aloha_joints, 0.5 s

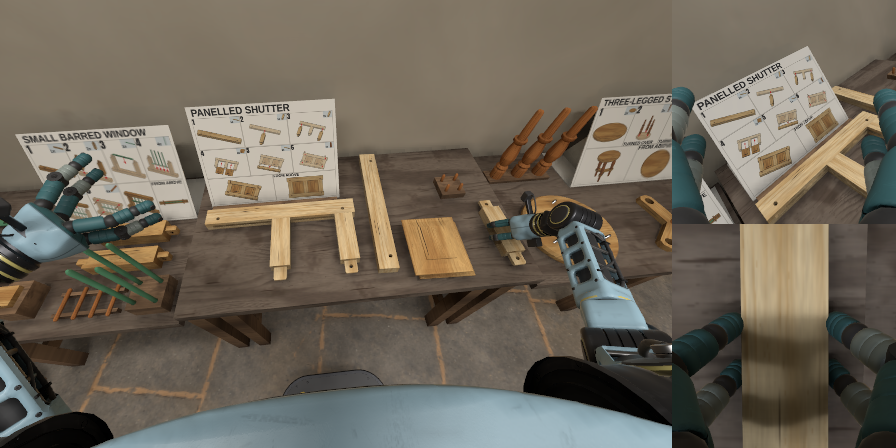R joints 7 40 11 66 50 -59 61, 492 -547 23, 46 1 -89, 3 -100 0, 50, tips 19 -32 131, 19 34 131, -19 34 131, -19 -33 131. L joints -11 12 44 129 -87 74 -154, 436 316 361, 80 -60 -7, -60 -76 -25, 112, tips 19 66 131, 19 -66 131, -19 -66 131, -19 66 131. Torso joints 788. Base. Camera 123 -8 676, 56 -6 -83, -10 -100 0
[-0.196, 0.217, 0.760, 2.252, -1.519, 1.289, -2.687, 1.00, 0.019, 0.066, 0.131, 0.019, -0.066, 0.131, -0.019, -0.066, 0.131, -0.019, 0.066, 0.131, 0.114, 0.692, 0.191, 1.147, 0.878, -1.038, 1.060, 0.45, 0.019, -0.032, 0.131, 0.019, 0.034, 0.131, -0.019, 0.034, 0.131, -0.019, -0.033, 0.131, 0.788, 0.000, 0.000, 0.000]

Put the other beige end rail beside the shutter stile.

[-0.197, 0.217, 0.761, 2.252, -1.518, 1.290, -2.688, 1.00, 0.019, 0.066, 0.131, 0.019, -0.066, 0.131, -0.019, -0.066, 0.131, -0.019, 0.066, 0.131, 0.096, 0.709, 0.207, 1.206, 0.878, -1.076, 1.094, 0.30, 0.019, -0.006, 0.122, 0.019, -0.007, 0.115, -0.019, -0.006, 0.116, -0.019, 0.006, 0.116, 0.788, 0.000, 0.000, 0.000]
